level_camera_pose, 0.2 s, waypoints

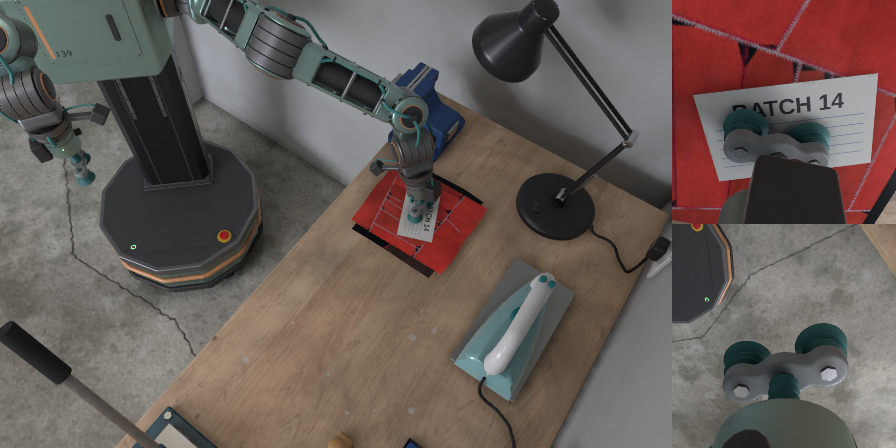R -447 825 590, 10 99 -3, 41 -7 -91, 40. L 200 1039 638, 22 96 -19, -57 -3 -82, 40. Camera 1047, 1 86 50, 100 -1 0
R388706398510599497541493409040 L550760409522596481443497418040

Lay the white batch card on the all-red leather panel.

L550758410
